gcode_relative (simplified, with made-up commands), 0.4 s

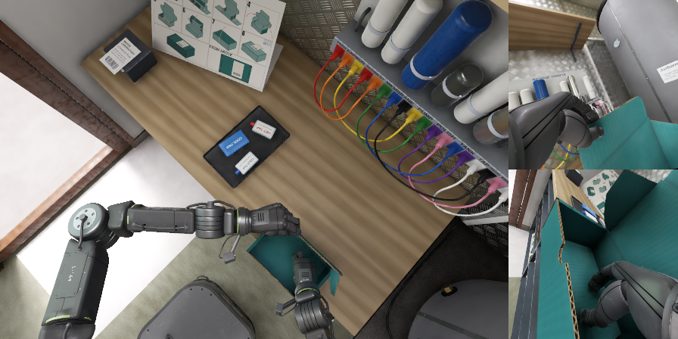R 537 -21 16, 6 1 -100, 69 72 5, 38, tips 12 15 104, 20 65 106, 6 65 105, -8 33 56, -18 33 50. L 583 71 255, 37 -66 -66, -67 29 -68, 0, tips 15 -33 103, 20 -47 106, 4 -38 101, -8 -35 47, -18 -35 43. Base. Camera 492 118 1059, 16 15 -98, 70 -72 0

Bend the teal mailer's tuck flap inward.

T1 G91 G1 X-0.8 Y0.0 Z0.6 A0.0 B0.0 C0.0 S37.2
T2 G91 G1 X-13.3 Y0.0 Z-20.4 A0.3 B-14.9 C0.2 S0.0
